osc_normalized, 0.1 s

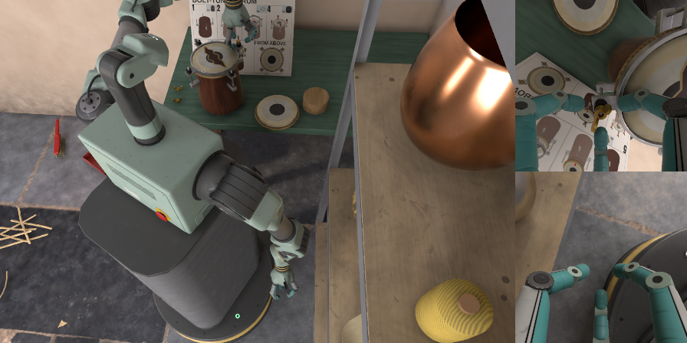R 88 -314 333, -34 -25 -91, -28 95 -15, 36, tips 0 -26 146, 22 13 147, -22 13 147. L 614 217 991, 0 0 -100, -99 -10 0, 45, tips 0 30 133, 27 -15 132, -26 -16 133. Base. Camera -223 -482 1839, 42 33 -85, 56 -83 -4

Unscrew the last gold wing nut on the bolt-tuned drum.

[0.000, 0.000, 0.000, 0.000, 0.000, 0.000, 0.50, 0.000, 0.000, 0.000, 0.000, 0.000, 0.000, 0.000, 0.000, 0.000, 0.000, 0.000, 0.000, 0.000, 0.000, 0.000, 0.39, 0.000, -0.006, 0.000, -0.011, 0.008, 0.002, 0.015, 0.007, 0.003, 0.000, 0.000, 0.000]
